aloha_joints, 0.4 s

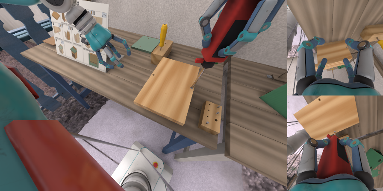R joints 79 16 -68 91 -100 93 -31, 389 28 1126, 0 2 -100, 47 -88 -2, 34, tips 0 -24 122, 22 0 122, 0 23 122, -26 0 122. L joints 4 70 -30 122 66 -50 -87, 352 311 997, 31 -41 -86, 62 77 -14, 70, tips 0 42 123, 42 0 123, 0 -42 123, -42 0 123. Torso joints 643. Base. Head 35 55. Camera 134 41 1226, 47 33 -82, 57 -82 0
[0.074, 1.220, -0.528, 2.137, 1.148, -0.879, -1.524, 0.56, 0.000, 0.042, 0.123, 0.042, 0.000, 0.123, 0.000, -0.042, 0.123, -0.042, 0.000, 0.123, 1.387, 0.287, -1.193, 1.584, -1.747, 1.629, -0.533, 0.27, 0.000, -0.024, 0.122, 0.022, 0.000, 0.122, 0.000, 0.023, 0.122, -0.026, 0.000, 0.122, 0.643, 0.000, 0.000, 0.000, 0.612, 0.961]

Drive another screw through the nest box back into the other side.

[0.073, 1.221, -0.528, 2.139, 1.147, -0.878, -1.524, 0.55, 0.000, 0.042, 0.123, 0.043, 0.000, 0.123, 0.000, -0.041, 0.123, -0.043, 0.000, 0.123, 1.401, 0.298, -1.175, 1.598, -1.728, 1.643, -0.509, 0.15, 0.000, 0.015, 0.091, -0.025, 0.000, 0.073, 0.000, -0.025, 0.073, 0.024, 0.000, 0.072, 0.643, 0.000, 0.000, 0.000, 0.612, 0.961]
